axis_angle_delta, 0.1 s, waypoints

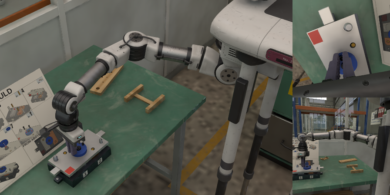R 541 541 890, 1 2 -100, 99 -11 1, 8. Base. Camera -254 1119 1935, 48 -60 -64, -78 -62 0

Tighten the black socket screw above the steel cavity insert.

position: 0.3 -0.2 0.0; rotation: 0.01 0.01 -1.00 29.0; gripper: 0.0
base: 0.0 0.0 0.0
